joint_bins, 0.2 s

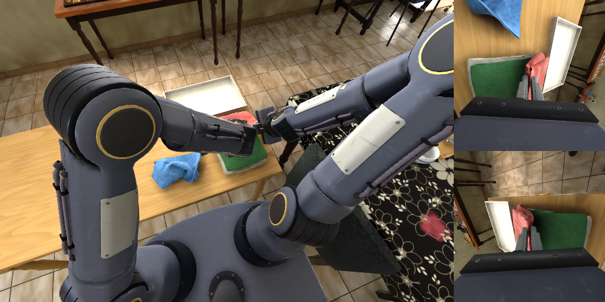R joints 29 13 15 141 -147 17 32, 401 -270 129, 60 1 -80, -80 -1 -60, 7. L joints -57 54 2 105 -74 45 27, 399 -138 130, 60 1 -80, 80 1 60, 7. Torso joints 510. Base. Camera 34 -23 726, 45 -16 -88, -33 -94 0

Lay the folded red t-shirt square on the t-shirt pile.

133 132 129 132 123 131 131 11 131 130 133 131 126 127 133 10 128 128 128 128
